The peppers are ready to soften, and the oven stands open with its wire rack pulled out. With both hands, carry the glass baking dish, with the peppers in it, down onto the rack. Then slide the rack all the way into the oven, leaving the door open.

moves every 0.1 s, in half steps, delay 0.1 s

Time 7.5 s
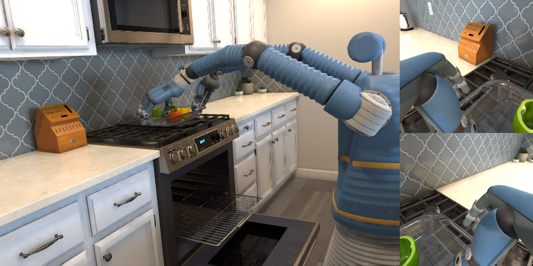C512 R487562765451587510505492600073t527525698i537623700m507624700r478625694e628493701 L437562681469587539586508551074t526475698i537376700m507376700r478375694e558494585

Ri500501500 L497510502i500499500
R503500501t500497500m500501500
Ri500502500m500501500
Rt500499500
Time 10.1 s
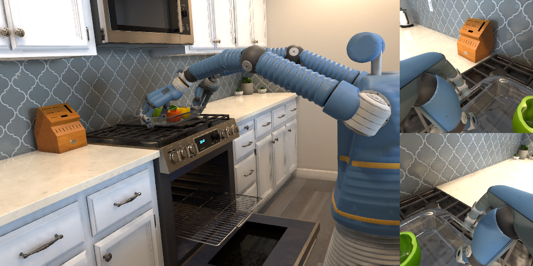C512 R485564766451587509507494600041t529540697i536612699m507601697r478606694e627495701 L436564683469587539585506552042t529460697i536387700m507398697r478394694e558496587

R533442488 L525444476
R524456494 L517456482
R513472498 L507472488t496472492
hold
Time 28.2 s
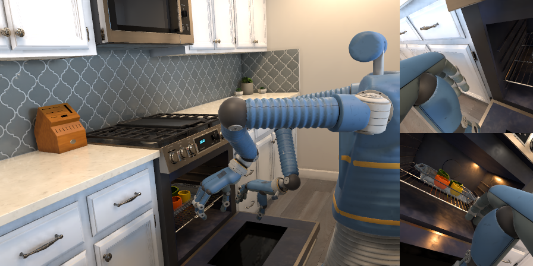C512 R553694679469590530437457565121t526502698i537648699m507648699r478648694e613564702 L502663615486598514594508533085t526481698i537369700m507370699r478369694e528540527

hold
hold
hold
hold
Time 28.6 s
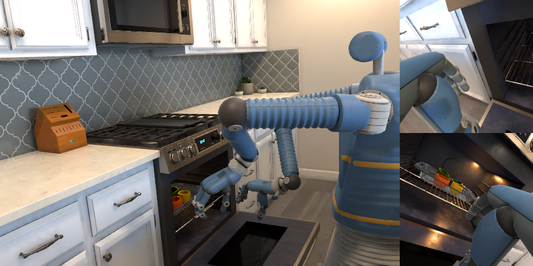C512 R553694679471591530437458565121t526502698i537648699m507648699r478648694e613564702 L502663615486598514594508533085t526481698i537369700m507370699r478369694e528540527

hold
R503498498
hold
hold
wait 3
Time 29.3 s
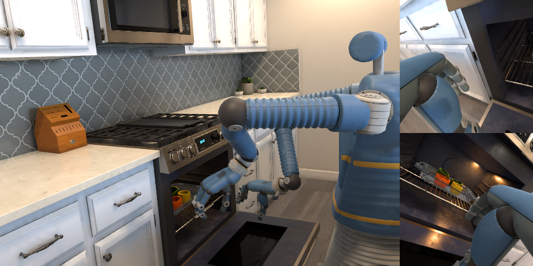C512 R553694678471591530437458565121t526502698i537648699m507648699r478648694e612564702 L502663615486598514594508533085t526481698i537369700m507370699r478369694e528540527

hold
hold
hold
hold
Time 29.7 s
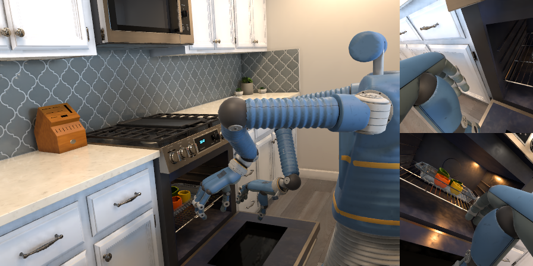C512 R553694678471591530437458565121t526502698i537648699m507648699r478648694e612564702 L502663615486598514594508533085t526481698i537369700m507370699r478369694e528540527

hold
hold
hold
hold
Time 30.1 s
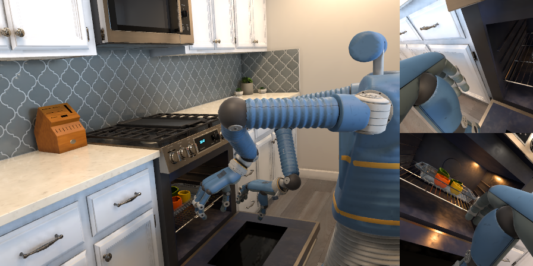C512 R553694678471591530437458565121t526502698i537648699m507648699r478648694e612564702 L502663615486598514594508533085t526481698i537369700m507370699r478369694e528540527

done
